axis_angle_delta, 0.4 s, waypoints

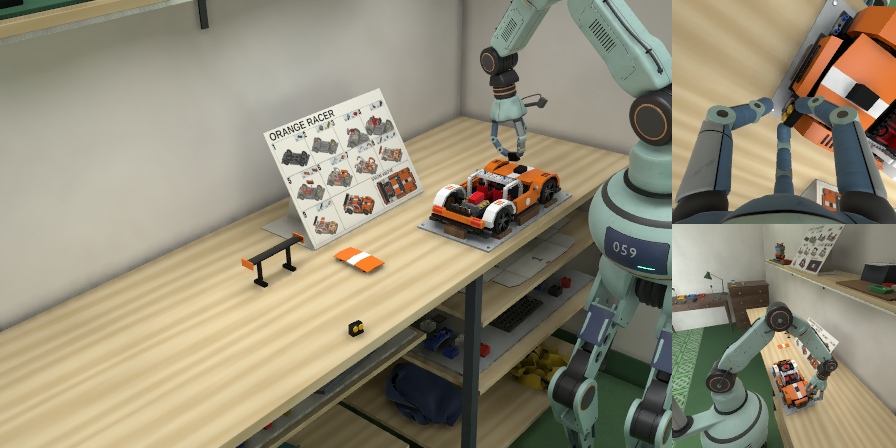R -158 -436 95, -4 22 -97, 100 0 -4, 30, tips 0 -23 147, 20 12 147, -20 11 147. Base. Camera 1649 601 928, -65 -61 -45, -67 74 -5

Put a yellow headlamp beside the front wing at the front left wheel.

position: 0.1 -0.5 -1.7; rotation: 0.19 -0.93 0.33 1.5; gripper: 1.5; thumb: 0.0 0.0 0.0; index: -0.6 -0.1 -0.2; middle: 0.6 -0.1 -0.2
base: 0.0 0.0 0.0
